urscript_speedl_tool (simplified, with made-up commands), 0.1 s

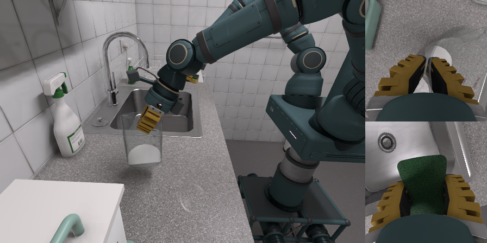R 54 339 1056, -33 94 8, 23 0 97, 48. L -88 270 424, -50 85 -15, -12 11 99, 1. Camera 1376, 2 52 86, 100 -4 0

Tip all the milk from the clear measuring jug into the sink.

right: speedl(in_tool([0.000, 0.000, 0.000, 0.00, 0.00, 0.00]), a=5)
right: rq_move(124)
left: speedl(in_tool([0.049, 0.168, -0.016, -0.04, 0.14, 0.69]), a=5)
left: rq_move(255)
